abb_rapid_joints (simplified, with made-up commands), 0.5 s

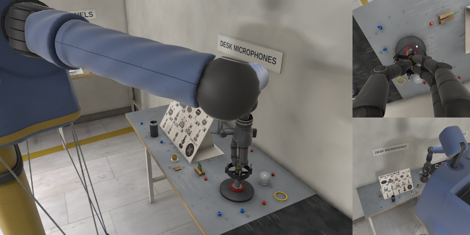R joints 74 70 -92 107 -74 -9 69, 636 -505 143, 1 3 -100, 55 83 4, 0, tips 0 -10 175, 15 13 178, -15 13 178. Torso joints 872. Base. Camera -54 -1106 797, 49 74 -45, 82 -57 -3
MoveAbsJ [74.2,69.7,-91.5,106.7,-74.0,-9.2,68.9], v10, fine, tool0;
g_MoveTo 0.1;
Set_thumb [0.0,-9.7,175.3];
Set_index [15.2,12.7,178.2];
Set_middle [-15.2,13.0,178.4];
Set_torso [871.9];
Set_base [0.0,0.0,0.0];

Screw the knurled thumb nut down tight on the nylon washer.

MoveAbsJ [75.7,70.5,-90.2,108.4,-77.0,-8.8,72.5], v60, fine, tool0;
g_MoveTo 22.9;
Set_thumb [0.0,-24.0,177.1];
Set_index [15.2,21.8,178.0];
Set_middle [-15.2,22.0,178.1];
